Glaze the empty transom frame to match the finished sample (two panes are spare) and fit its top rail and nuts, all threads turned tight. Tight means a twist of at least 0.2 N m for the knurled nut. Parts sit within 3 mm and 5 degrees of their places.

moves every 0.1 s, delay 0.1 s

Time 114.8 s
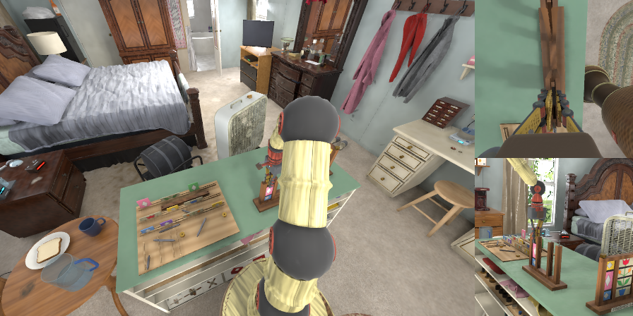C543 R546689402501600501540501408009e536547325

hold
hold
hold
hold
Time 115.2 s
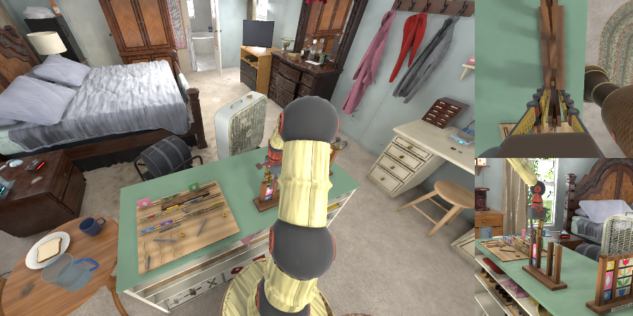C543 R546689402500600501540501408024e536547325

hold
R500493498
R500487498
R500477499
R500468499
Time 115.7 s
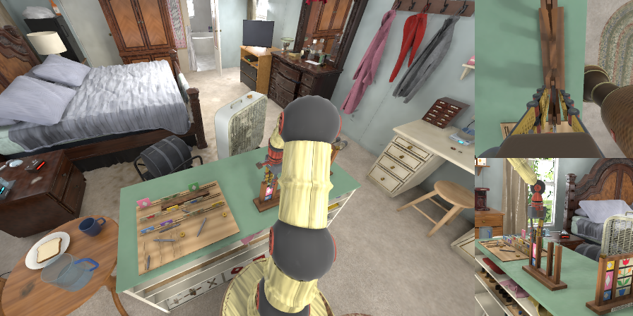C543 R546687402500600501540501408024e536546323

R500457499
R499450498
R499445498
R500444499
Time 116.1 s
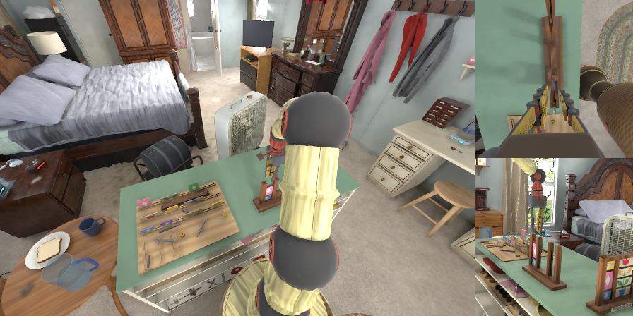C543 R546671402501600502540501408024e535540315

R499446499
R497451499
R491464498
R485480497
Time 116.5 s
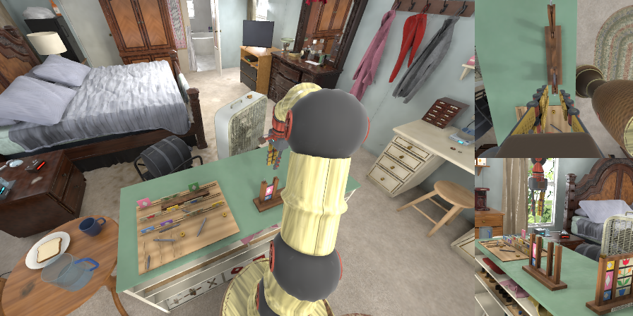C543 R545648402501600502540501408024e534535306

R477500497
R472516496
R467529495
R464535495
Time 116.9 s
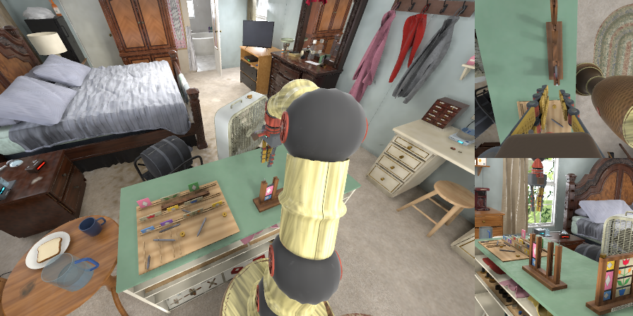C543 R537647402501600501540501408024e531535305

R462539494
R462539494
R463539494
R463539494
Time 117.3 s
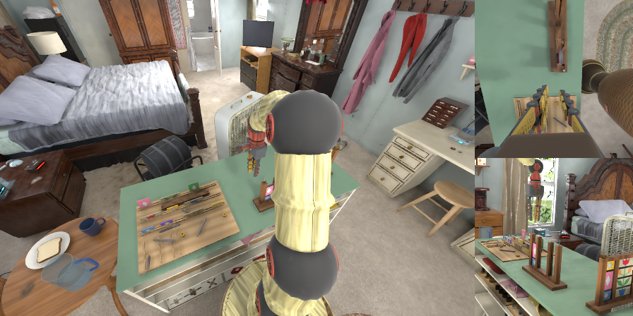C543 R521664400501600501540500408024e527538310

R463539494
R463539495
R463539495
R463539495
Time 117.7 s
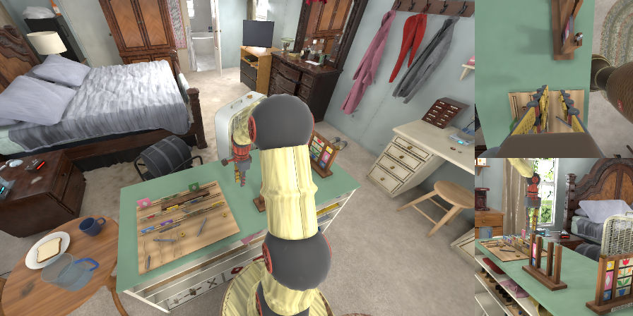C543 R505681398501600501540500408024e520543319

R463539495
R463538495
R464538495
R465536496
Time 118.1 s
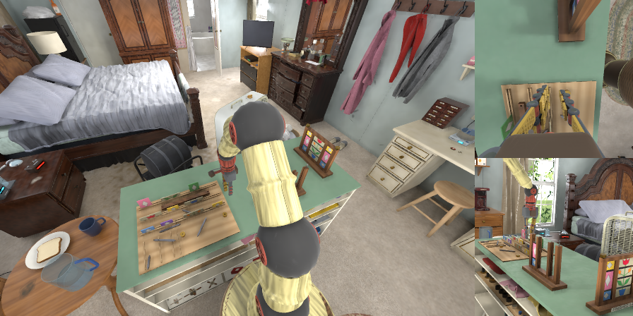C543 R490698396501600501540500408024e511551328

R470531497
R476524497
R484516498
R491510497500499501500
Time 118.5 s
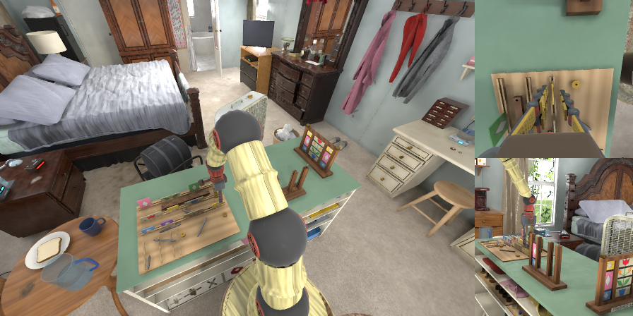C543 R477712395501600501540500408024e503560334

R496503499
hold
hold
R501499499
